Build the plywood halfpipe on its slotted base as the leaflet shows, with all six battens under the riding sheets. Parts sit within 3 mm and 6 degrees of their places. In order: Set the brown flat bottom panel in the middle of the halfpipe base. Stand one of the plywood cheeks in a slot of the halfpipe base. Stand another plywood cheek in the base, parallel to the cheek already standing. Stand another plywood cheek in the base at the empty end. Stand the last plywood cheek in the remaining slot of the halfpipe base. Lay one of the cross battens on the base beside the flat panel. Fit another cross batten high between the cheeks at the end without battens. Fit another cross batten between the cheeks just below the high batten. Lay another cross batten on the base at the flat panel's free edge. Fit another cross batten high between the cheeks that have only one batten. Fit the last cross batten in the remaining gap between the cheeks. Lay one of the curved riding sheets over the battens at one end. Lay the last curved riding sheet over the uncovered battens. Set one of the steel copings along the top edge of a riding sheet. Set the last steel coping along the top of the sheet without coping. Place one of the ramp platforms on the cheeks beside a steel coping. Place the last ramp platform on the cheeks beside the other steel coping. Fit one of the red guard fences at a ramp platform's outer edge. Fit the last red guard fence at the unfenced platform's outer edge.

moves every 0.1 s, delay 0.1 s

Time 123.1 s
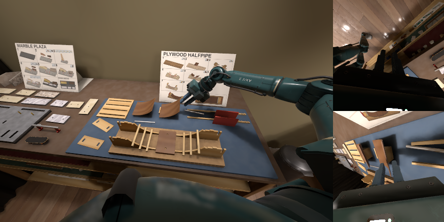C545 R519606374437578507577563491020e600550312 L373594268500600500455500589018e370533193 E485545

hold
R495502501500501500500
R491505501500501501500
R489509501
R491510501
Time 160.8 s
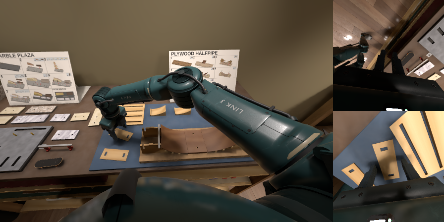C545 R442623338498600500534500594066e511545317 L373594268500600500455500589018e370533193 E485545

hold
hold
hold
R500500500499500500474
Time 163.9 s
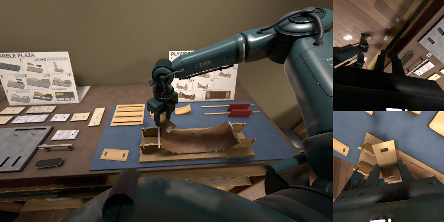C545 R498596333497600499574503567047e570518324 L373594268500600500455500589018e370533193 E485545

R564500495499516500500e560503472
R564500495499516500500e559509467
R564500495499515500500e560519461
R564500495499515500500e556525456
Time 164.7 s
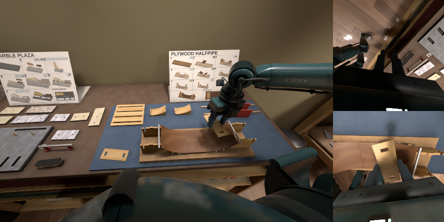C545 R551596329494600499596506528047e618530292 L373594268500600500455500589018e370533193 E485545

R555507497500513499500
R543511497500511499500
R527512498
R513510499499503499500
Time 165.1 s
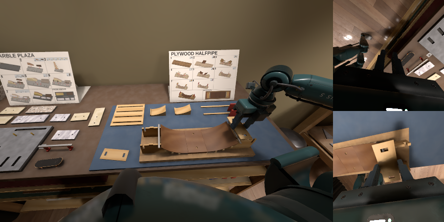C545 R573599328493600500599507509047e627542272 L373594268500600500455500589018e370533193 E485545

R504506500
R501503501500500500500
hold
hold
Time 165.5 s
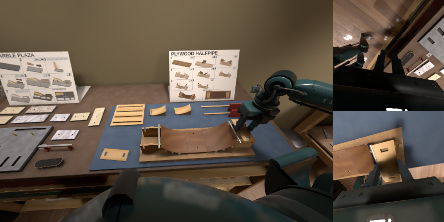C545 R576602327493600500600507506047e628543270 L373594268500600500455500589018e370533193 E485545

R500501500501501501500
R500502500502501502500
R500502499
R500502499
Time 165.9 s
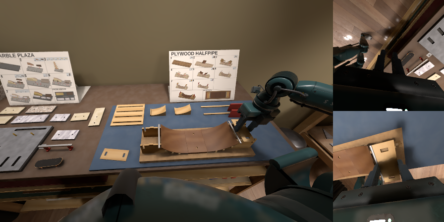C545 R576602327491600501599508506047e628544268 L373594268500600500455500589018e370533193 E485545

R500502500
hold
hold
hold
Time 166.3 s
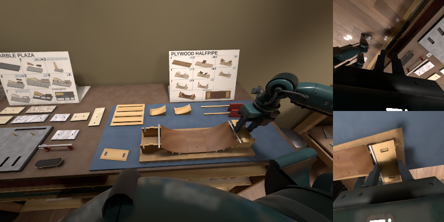C545 R576603327491600501599509506047e628544268 L373594268500600500455500589018e370533193 E485545

R499501500
hold
R500501500
R501501500
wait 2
R500501500500500500513
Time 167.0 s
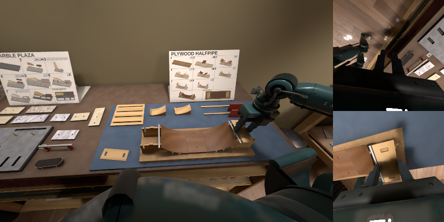C545 R576603327491600501599509506047e628544269 L373594268500600500455500589018e370533193 E485545

hold
hold
hold
hold
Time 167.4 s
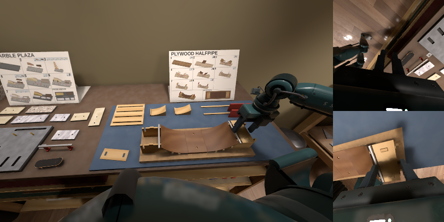C545 R576603327491600501599508506060e628544269 L373594268500600500455500589018e370533193 E485545

hold
hold
R501496500 L507502504500502500540
R503492500 L516506510500504500540
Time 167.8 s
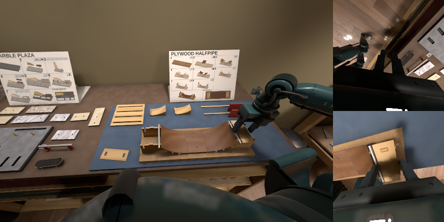C545 R576603327491600501599509506060e628544268 L373594268500600500455500589018e370533193 E485545

R513488500 L530511518500507500540
R525487500500500499500 L541514525500509500537
R540489501500500498500 L548516529500510500500
R551492501499500498500 L551517531500511500500
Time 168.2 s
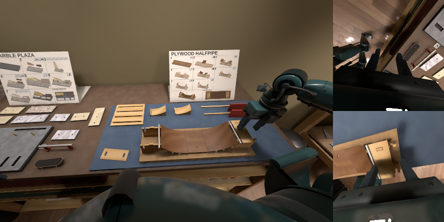C545 R582599327492600502600508506060e629546265 L384598275500600500463500593047e367537202 E485545

R557494501499500497500 L552518531500512500500
R559495501499500497500e500509484 L552518531500512500500
R560495501499500497500 L551518531500512499500e508526559
R559495501499500497500 L551518532500511499500e514525559
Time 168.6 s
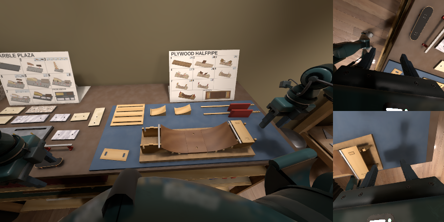C545 R608596328495600501600505506060e630550255 L408607290500600500481500598066e367553231 E485545

R557495501500499496500 L552517532501511500500
R552495501 L552517531501512500500
R539496501500500498500 L550517530501512500500
R525497501 L546515528500510499500
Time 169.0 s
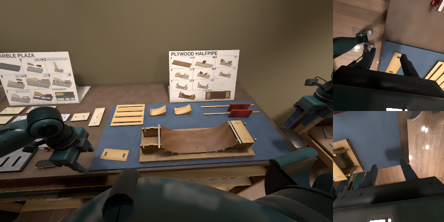C545 R628594328498600501600502507060e630550254 L427613301500600500496500600066e374561249 E485545

R512499501499500498500 L535512522500508499500
L522508514501505500500
L510504506501502500500
L503501502
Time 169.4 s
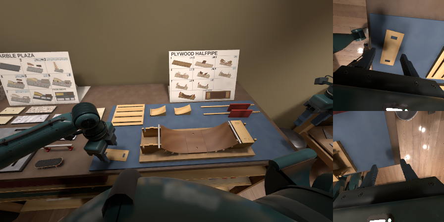C545 R635594329500600500600500506060e630549255 L443619311499600500508500600066e385567264 E485545

hold
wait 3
L499500501
hold
hold
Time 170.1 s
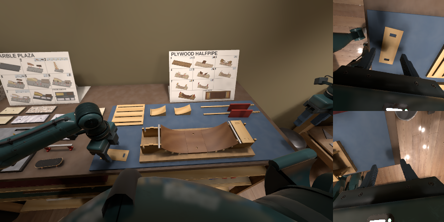C545 R635594329500600500600500506060e630549255 L443619312500600500508500600066e384567264 E485545

L500499500
hold
L500501500
L500507501
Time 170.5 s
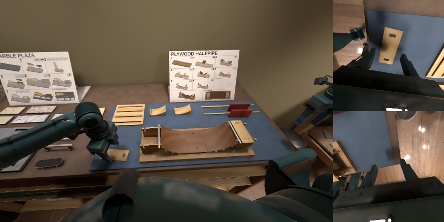C545 R635594329500600500600500506060e630549255 L443619312500600500508500600066e384567264 E485545

L499513501
L499515500
L499514500
L500511500
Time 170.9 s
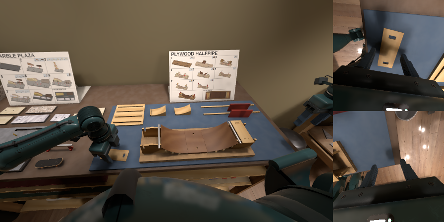C545 R635594329500600500600500506060e630549255 L442624312500600500508500600066e385569263 E485545

L501506500
L501503500
L500501500
hold
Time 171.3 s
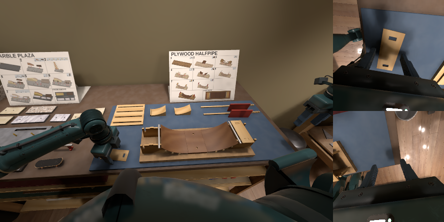C545 R635594329500600500600500506060e630549255 L443626312500600500508500600066e385570263 E485545

L500500500500500500474
hold
hold
hold
hold
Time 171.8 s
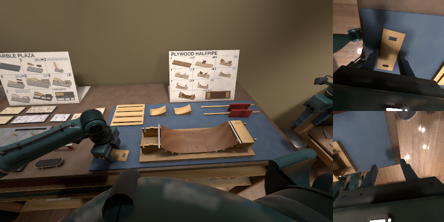C545 R635594329500600500600500506060e630549255 L443626312500600500508500600048e385570263 E485545

hold
hold
L500500500500500500504
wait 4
L500495500500501500500
L502488501500502500500
L507477502501507500500
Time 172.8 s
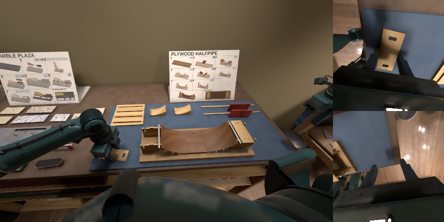C545 R635594329500600500600500506060e630549255 L443624312500600500510500600047e385569264 E485545

L514467504501514500500
L521460506501522500500
L526457507501528500500
L529462507501530499500e517479527
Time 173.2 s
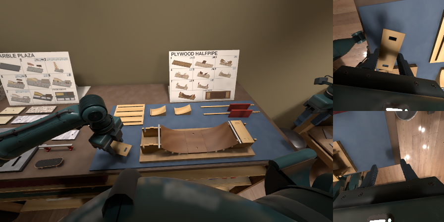C545 R635594329500600500600500506060e630549255 L451608314500600502538498593047e389563272 E485545

L530470507501530499500
L530481508501530499500
L530490508501531499500
L530496508501531498500
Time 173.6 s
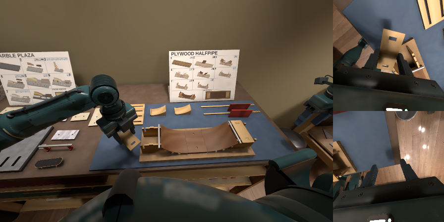C545 R635593329500600500600500506060e630549255 L462599317502600502570497571047e395558279 E485545

L530498508501531498500
L530499507501531498500
L529501507501530498500
L526504506501526498500
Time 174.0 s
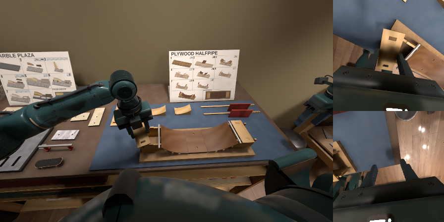C545 R635593329500600500600500506060e630549255 L475598320505600501594495533047e404556286 E485545

L522507505501522498500
L514509503501514499500
L506508501500507500500
L502505500
